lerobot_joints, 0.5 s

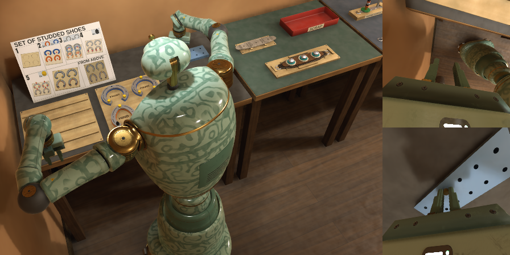R joints 91 52 -98 54 -113 91 27, 568 -487 24, 1 0 -100, -78 -62 -1, 13. L joints 118 90 -109 128 127 -111 52, 343 400 126, 0 0 -100, -38 -93 1, 35. Torso joints 313. Base. Camera -628 595 1303, 46 -45 -77, -70 -71 -1
{"right_j1.pos": 90.9, "right_j2.pos": 51.6, "right_j3.pos": -97.7, "right_j4.pos": 53.9, "right_j5.pos": -112.5, "right_j6.pos": 91.0, "right_j7.pos": 26.6, "right_grip.pos": 12, "left_j1.pos": 118.5, "left_j2.pos": 90.4, "left_j3.pos": -109.0, "left_j4.pos": 128.1, "left_j5.pos": 127.2, "left_j6.pos": -111.2, "left_j7.pos": 51.5, "left_grip.pos": 32, "t1.pos": 313.4, "forward.pos": 0.0, "left.pos": 0.0, "turn_left.pos": 0.0}

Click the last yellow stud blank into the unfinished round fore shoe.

{"right_j1.pos": 93.3, "right_j2.pos": 52.4, "right_j3.pos": -98.2, "right_j4.pos": 56.3, "right_j5.pos": -113.6, "right_j6.pos": 93.4, "right_j7.pos": 27.3, "right_grip.pos": 0, "left_j1.pos": 118.5, "left_j2.pos": 90.5, "left_j3.pos": -109.0, "left_j4.pos": 128.1, "left_j5.pos": 127.2, "left_j6.pos": -111.2, "left_j7.pos": 51.5, "left_grip.pos": 32, "t1.pos": 313.5, "forward.pos": 0.1, "left.pos": 0.1, "turn_left.pos": 0.0}
